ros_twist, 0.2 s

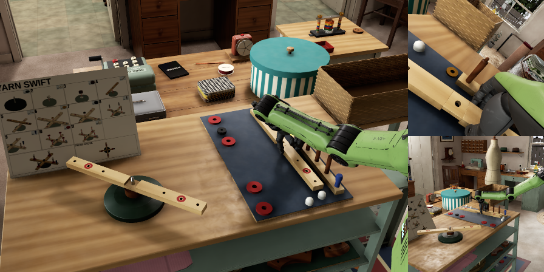R 405 -614 30, -1 1 -100, -76 -65 0, 30, tips 15 25 124, 24 70 125, 5 69 126, -10 40 58. Base. Camera 284 558 947, 27 -75 -60, -94 -35 1

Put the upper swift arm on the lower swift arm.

twist: {linear: {x: -0.001, y: -0.001, z: 0.084}, angular: {x: 0.02, y: 0.07, z: 0.00}}
gripper: {position: 0.015}
thumb: {thumb_x: 0.000, thumb_y: 0.000, thumb_z: 0.000}
index: {index_x: 0.000, index_y: 0.000, index_z: 0.000}
middle: {middle_x: 0.000, middle_y: 0.000, middle_z: 0.000}
ring: {ring_x: 0.000, ring_y: 0.000, ring_z: 0.000}
cmd_vel: {linear: {x: 0.000, y: 0.000}, angular: {z: 0.00}}
